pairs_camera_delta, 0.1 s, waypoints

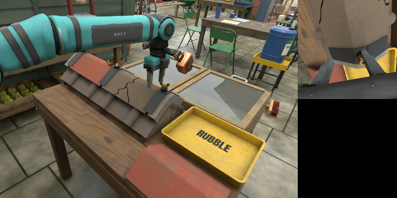R 28 -70 813, -6 83 55, 66 -38 65, 64. Base. Camera 618, 6 -83 -55

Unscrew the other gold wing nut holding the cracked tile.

position x=-2 y=+1 z=-2 rotation rx=-0.1 ry=+0.6 rz=+0.5 | base forward=+0 left=+0 turn_left=+0.0
